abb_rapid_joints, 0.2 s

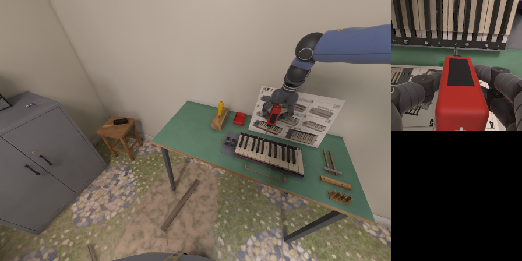R joints 116 41 -120 101 -70 8 71, 829 -290 210, 16 -1 -99, 23 97 3, 35, tips 0 -28 176, 15 30 178, -15 30 178. Torso joints 685. Base. Camera 132 3 703, 71 14 -69, 19 -98 -1
MoveAbsJ [115.8,40.6,-120.1,100.7,-69.9,8.2,71.4], vmax, fine, tool0;
g_MoveTo 35.4;
Set_thumb [0.0,-27.8,175.6];
Set_index [15.2,30.1,178.0];
Set_middle [-15.2,30.1,177.9];
Set_torso [685.3];
Set_base [0.0,0.0,0.0];

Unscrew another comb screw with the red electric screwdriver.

MoveAbsJ [114.8,38.5,-119.7,100.2,-69.1,8.0,73.2], vmax, fine, tool0;
g_MoveTo 20.3;
Set_thumb [0.0,0.2,164.2];
Set_index [15.2,7.0,170.6];
Set_middle [-15.2,7.1,170.6];
